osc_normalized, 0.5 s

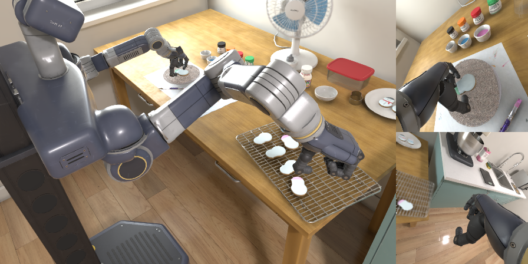R 349 -539 290, -1 0 -100, 82 -57 -1, 32, tips 15 15 108, 15 80 110, 6 43 74, -10 40 66, -21 39 59. L 593 383 14, 0 0 -100, -94 -33 0, 31, tips 15 -15 108, 16 -78 109, 6 -44 69, -10 -41 61, -22 -40 56. Camera -77 -774 778, 41 65 -64, 81 -59 -7

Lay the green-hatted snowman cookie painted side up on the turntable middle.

[0.000, 0.000, 0.000, 0.000, 0.000, 0.000, 0.32, 0.000, 0.000, 0.000, 0.000, 0.000, 0.000, 0.000, 0.000, 0.000, 0.000, 0.000, 0.000, 0.000, 0.000, 0.000, -0.002, 0.000, 0.091, 0.000, 0.000, 0.000, 0.33, 0.000, 0.000, 0.000, 0.000, 0.000, 0.000, 0.000, 0.001, 0.017, 0.001, 0.000, 0.018, -0.001, 0.000, 0.010]
